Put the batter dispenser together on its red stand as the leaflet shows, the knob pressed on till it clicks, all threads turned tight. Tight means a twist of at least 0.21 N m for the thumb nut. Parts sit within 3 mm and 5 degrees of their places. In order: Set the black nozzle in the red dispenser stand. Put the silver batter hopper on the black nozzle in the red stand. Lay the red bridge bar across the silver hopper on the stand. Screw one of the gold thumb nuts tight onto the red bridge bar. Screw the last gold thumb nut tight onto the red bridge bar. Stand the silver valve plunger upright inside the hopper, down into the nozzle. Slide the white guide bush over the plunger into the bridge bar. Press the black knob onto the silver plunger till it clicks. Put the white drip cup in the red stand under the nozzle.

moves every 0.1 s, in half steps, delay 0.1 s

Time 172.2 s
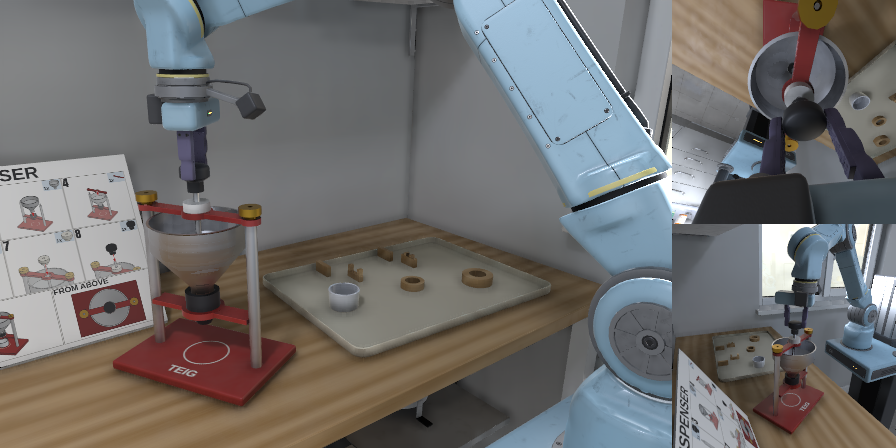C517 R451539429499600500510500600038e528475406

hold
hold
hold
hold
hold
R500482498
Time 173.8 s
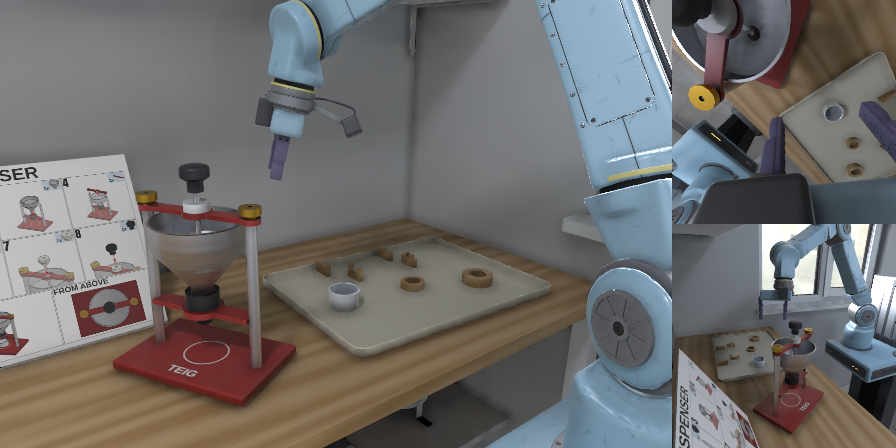C517 R481548451475596492482503598070e556468413

R567592553495480519500e561534574
R569590551495480519500
R571592553495480519500
R567592553495480519500
R569592553495480519500
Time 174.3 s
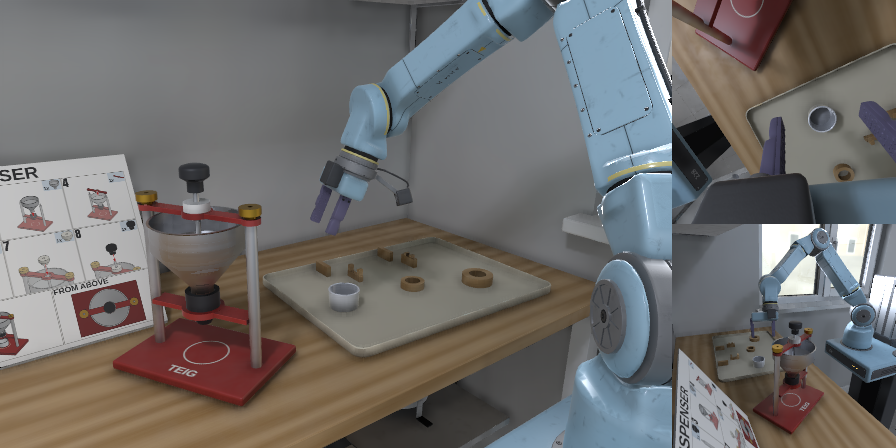C517 R497571464462591483465503593070e570478430

R567586551495482517500
R558576543496484516500
R543560533496488514500
R531540523496492510500
R515518510
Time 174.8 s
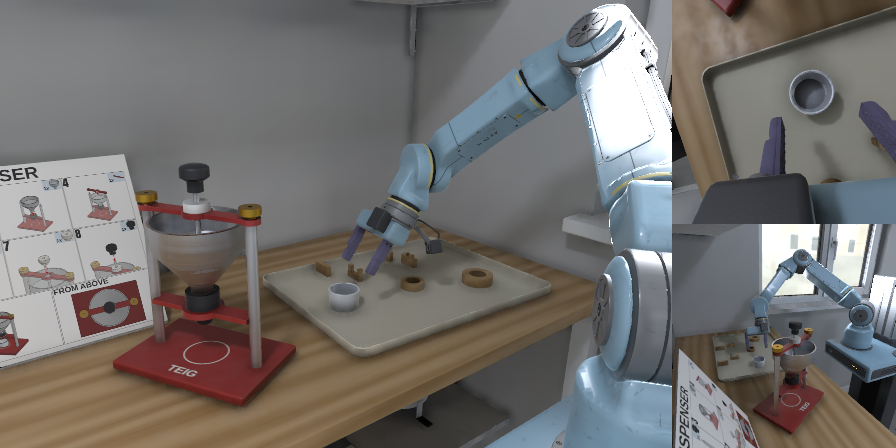C517 R514592475452583472450500587070e590502449

R504506503500498500500
hold
hold
R486506496
R473516492
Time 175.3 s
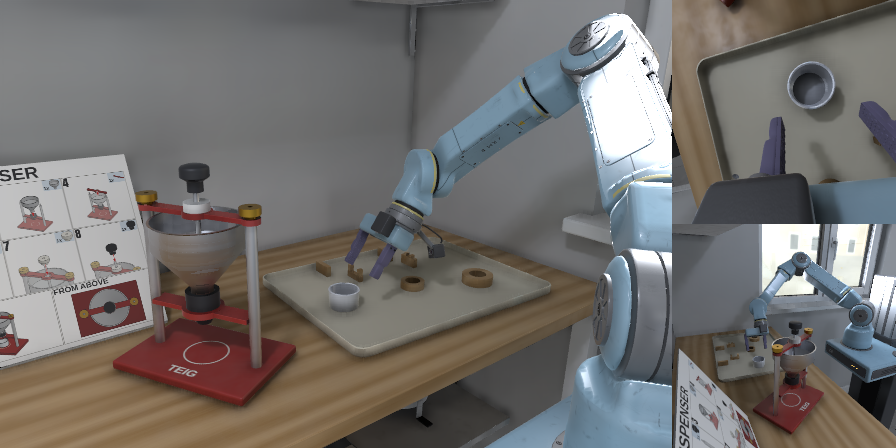C517 R514593476452583472449500586070e591503450

R470530487
R474540486
R478540486
R479534489500500500493
R486520496
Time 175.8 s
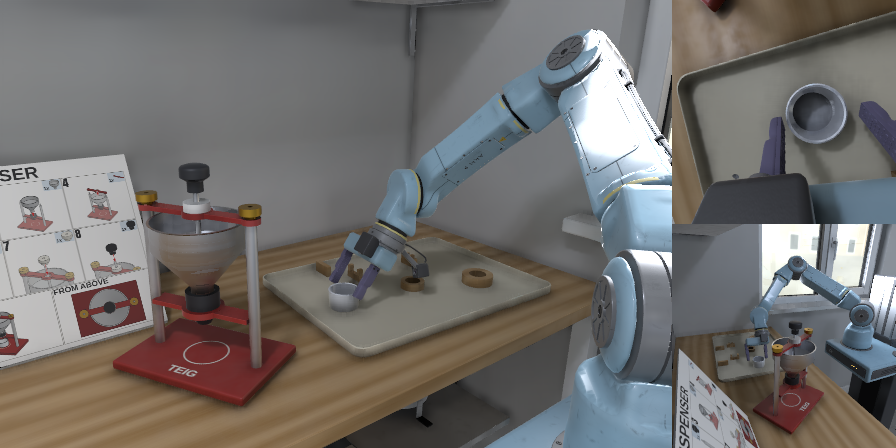C517 R506602472452583471449500586070e585507454

R492510501
hold
R500500502
R500500502500500500460
R500500500500500500460
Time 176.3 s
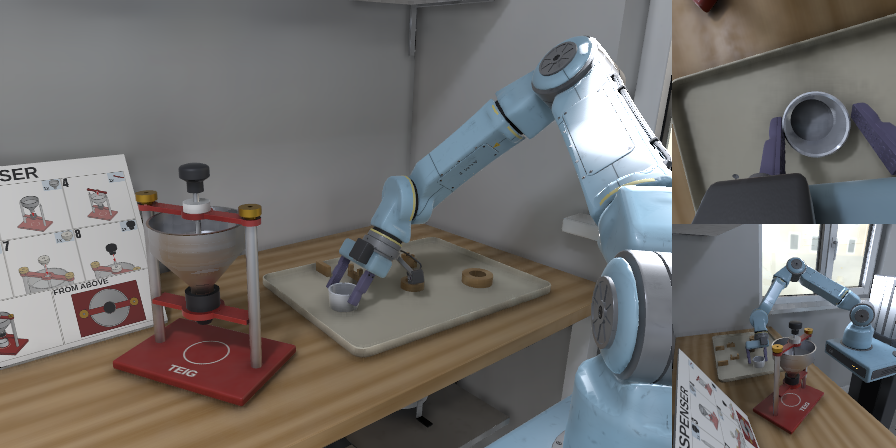C517 R505604473452583471449500586061e583509455

R500500500500500500460
R500500500500500500490
R500500500500500500490
R500500500500500500490
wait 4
R500482500
R494464497502498500500
